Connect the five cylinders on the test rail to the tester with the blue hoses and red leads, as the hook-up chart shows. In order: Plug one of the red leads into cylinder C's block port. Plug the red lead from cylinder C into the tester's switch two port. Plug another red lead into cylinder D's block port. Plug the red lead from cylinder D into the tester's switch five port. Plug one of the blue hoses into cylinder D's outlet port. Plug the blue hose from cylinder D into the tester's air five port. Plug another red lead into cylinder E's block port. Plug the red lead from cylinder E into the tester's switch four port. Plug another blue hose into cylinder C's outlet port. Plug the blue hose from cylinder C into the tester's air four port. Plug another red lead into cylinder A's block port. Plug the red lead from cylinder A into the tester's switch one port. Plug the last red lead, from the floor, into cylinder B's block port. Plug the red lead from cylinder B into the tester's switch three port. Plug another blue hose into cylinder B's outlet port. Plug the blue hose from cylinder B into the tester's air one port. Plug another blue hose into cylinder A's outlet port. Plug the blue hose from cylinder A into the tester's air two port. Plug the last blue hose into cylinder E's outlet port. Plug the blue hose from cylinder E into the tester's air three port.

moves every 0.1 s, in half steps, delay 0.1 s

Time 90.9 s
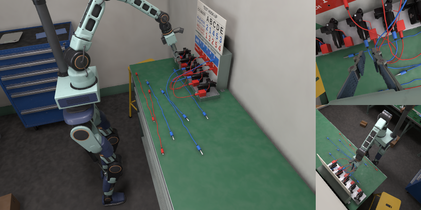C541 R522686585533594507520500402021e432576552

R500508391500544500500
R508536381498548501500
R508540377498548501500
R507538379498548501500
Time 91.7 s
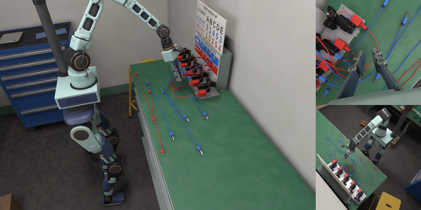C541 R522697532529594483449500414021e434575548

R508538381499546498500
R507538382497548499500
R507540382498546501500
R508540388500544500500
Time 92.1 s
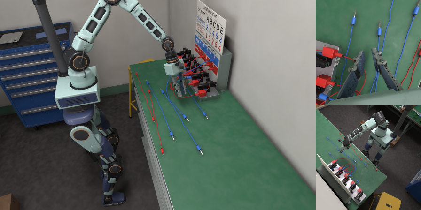C541 R524704509523594474425500434021e443580546

R504542402499540498500
R503540438499524498500
R503536473499510498500
R500522493
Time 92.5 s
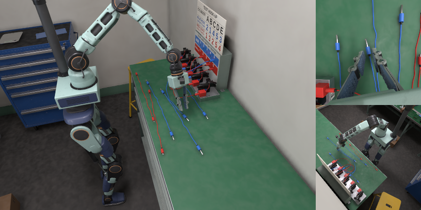C541 R525714491516594470411500454021e455590542

hold
hold
hold
R503512501
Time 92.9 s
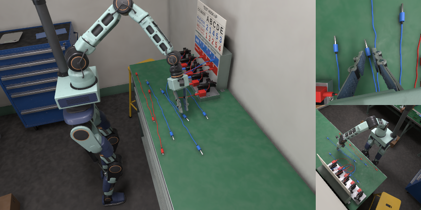C541 R525715491516594469411500454022e455591542

R508526502500502500500
R510536501
R505538501500502500500
R503532501
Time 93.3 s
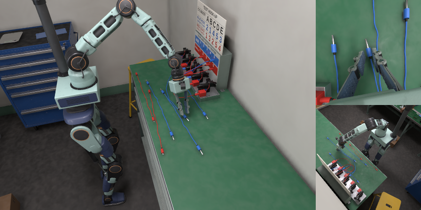C541 R526722491515594469411500455021e459596542

R501522502
R500510500
hold
hold
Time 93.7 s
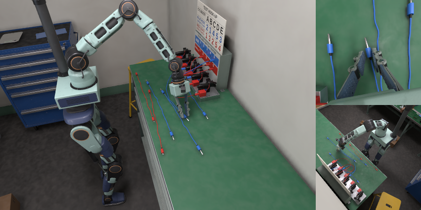C541 R526725491516594469411500455021e460598542

R500500500500500500479
hold
hold
hold
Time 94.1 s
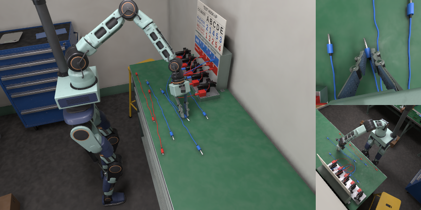C541 R526725491516594469411500455014e460598542

hold
hold
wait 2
R494480510500498500500
R483462522500494500500
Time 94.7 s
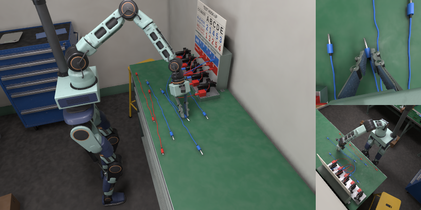C541 R526725491516594469411500455014e460598542

R449462535500478500500
R414472544500460500500
R402468558500450500500
R409458570501448502500
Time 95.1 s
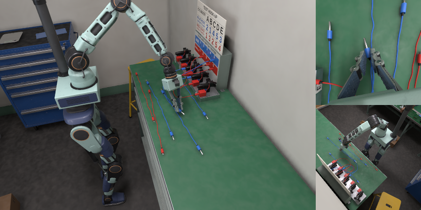C541 R513717500523593473423501437014e445581542

R422448584499448503500
R436438587499450503500
R460430593499450503500
R487428596501452502500
